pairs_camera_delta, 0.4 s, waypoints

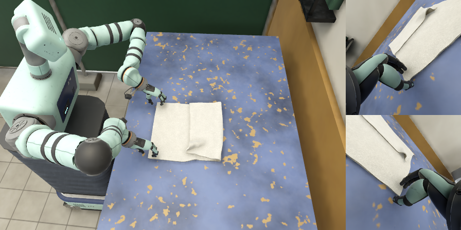R -103 156 1055, 8 58 81, 98 10 -17, 33, tips 13 17 104, 18 62 105, 4 63 105. L -77 -57 1198, 10 57 82, -99 -2 13, 33, tips 13 -17 105, 18 -62 105, 3 -62 105. Base. Camera 979, -4 -57 -82

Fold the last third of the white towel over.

R: position x=+1 y=+4 z=+11 rotation rx=+0.3 ry=+1.9 rz=+2.2 grip=-1 thumb thumb_x=+0 thumb_y=+0 thumb_z=+0 index index_x=+0 index_y=+0 index_z=+0 middle middle_x=+0 middle_y=+1 middle_z=+0 | L: position x=+1 y=+3 z=+12 rotation rx=+0.1 ry=+0.3 rz=-0.3 grip=+1 thumb thumb_x=+0 thumb_y=+0 thumb_z=+0 index index_x=+0 index_y=+0 index_z=+0 middle middle_x=+0 middle_y=+1 middle_z=+0
